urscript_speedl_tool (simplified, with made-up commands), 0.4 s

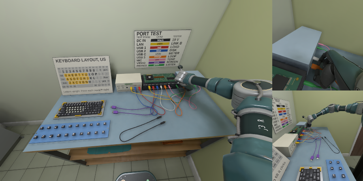R 399 533 567, 0 92 40, 100 1 0, 4, tips 16 33 107, 18 59 109, 7 46 62, -10 43 55, -22 42 51. Base. Head -4 45. Camera 574, 0 71 71, 100 0 0

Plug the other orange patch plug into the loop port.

speedl(in_tool([0.008, -0.001, 0.001, -0.03, -0.01, 0.04]), a=5)
rq_move(255)
set_thumb([0.000, 0.000, 0.000])
set_index([0.000, 0.000, 0.000])
set_middle([0.000, 0.000, 0.000])
set_ring([0.000, 0.000, 0.000])
set_little([0.000, 0.000, 0.000])
set_base([0.000, 0.000, 0.000])
set_head([0.00, 0.00])
